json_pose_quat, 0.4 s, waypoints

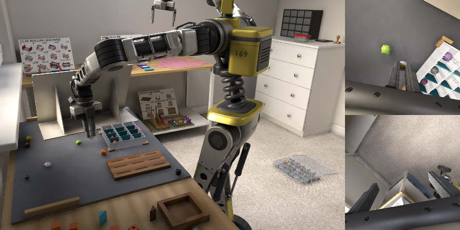R 586 -317 422, 15 0 -99, -88 -45 -13, 110. L 395 427 52, -13 4 -99, -28 -96 0, 13. Base. Camera -460 1099 551, 52 -77 -37, -82 -57 1
{"right": {"position": [0.586, -0.317, 0.422], "rotation": [0.038, -0.848, 0.524, -0.063], "gripper": 0.110}, "left": {"position": [0.395, 0.427, 0.052], "rotation": [0.010, -0.987, 0.143, 0.066], "gripper": 0.013}, "base": [0.000, 0.000, 0.000]}

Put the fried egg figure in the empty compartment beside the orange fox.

{"left": {"position": [0.376, 0.413, 0.082], "rotation": [0.019, -0.950, 0.303, 0.065], "gripper": 0.011}}
